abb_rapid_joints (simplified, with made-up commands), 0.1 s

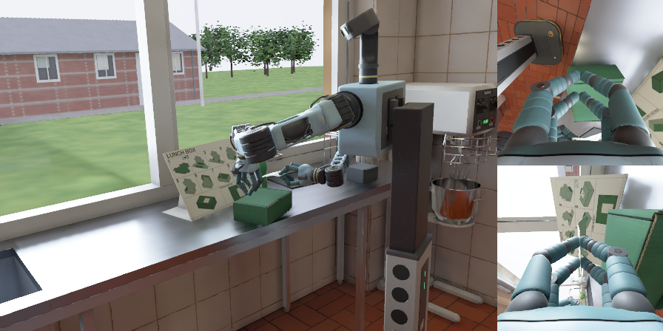R joints 39 23 -106 113 -53 -101 -81, 408 -21 1091, 100 0 -7, -7 0 -100, 0, tips 18 -5 129, 19 4 130, -19 5 130, -19 -5 130. L joints 61 62 -72 116 80 -80 -127, 423 205 1082, 0 -18 -98, 100 2 0, 0, tips 18 7 130, 19 -7 130, -19 -8 130, -19 5 130. Torso joints 897. Base. Camera -453 1497 1553, 55 -80 -24, -83 -56 -4
T_ROB_R: MoveAbsJ [38.9,22.7,-105.8,112.9,-52.5,-101.3,-80.9], v10, fine, tool0;
T_ROB_R: g_MoveTo 0.0;
T_ROB_R: Set_thumb [18.4,-5.4,129.3];
T_ROB_R: Set_index [18.6,4.5,130.0];
T_ROB_R: Set_middle [-18.6,5.0,130.3];
T_ROB_R: Set_ring [-18.6,-5.0,130.2];
T_ROB_L: MoveAbsJ [60.8,61.9,-72.3,116.0,80.2,-80.1,-127.4], v10, fine, tool0;
T_ROB_L: g_MoveTo 0.0;
T_ROB_L: Set_thumb [18.3,6.6,130.1];
T_ROB_L: Set_index [18.6,-6.6,130.1];
T_ROB_L: Set_middle [-18.6,-8.0,130.3];
T_ROB_L: Set_ring [-18.6,5.1,130.3];
Set_torso [896.5];
Set_base [0.0,0.0,0.0];

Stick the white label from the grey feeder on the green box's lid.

T_ROB_R: MoveAbsJ [38.9,23.1,-106.0,113.3,-52.8,-101.4,-80.7], v300, fine, tool0;
T_ROB_R: Set_thumb [18.4,15.1,116.8];
T_ROB_R: Set_index [18.6,-28.4,105.0];
T_ROB_R: Set_middle [-18.6,-28.7,104.2];
T_ROB_R: Set_ring [-18.6,28.6,104.2];
T_ROB_L: MoveAbsJ [60.9,61.7,-72.3,116.4,80.0,-80.3,-126.9], v300, fine, tool0;
T_ROB_L: g_MoveTo 0.2;
T_ROB_L: Set_thumb [18.3,5.0,129.6];
T_ROB_L: Set_index [18.6,-2.6,129.1];
T_ROB_L: Set_middle [-18.6,-4.7,128.8];
T_ROB_L: Set_ring [-18.6,1.9,128.8];
Set_base [15.8,10.5,3.5];
